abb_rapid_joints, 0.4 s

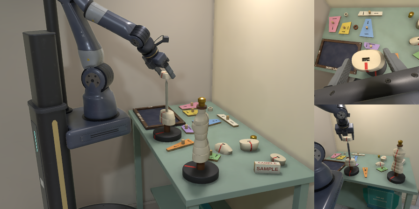R joints 46 -11 128 42 45 103, 328 -123 298, 61 5 -79, 9 -100 0, 74. Torso joints 487. Base. Camera -508 -1314 638, 52 79 -31, 83 -56 -2
MoveAbsJ [46.0,-10.6,127.7,42.3,45.3,103.0], vmax, fine, tool0;
g_MoveTo 73.6;
Set_torso [487.1];
Set_base [0.0,0.0,0.0];

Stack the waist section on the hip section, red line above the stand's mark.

MoveAbsJ [45.9,-7.2,130.6,46.9,40.8,96.7], vmax, fine, tool0;
g_MoveTo 67.8;
Set_base [-0.1,0.0,0.0];
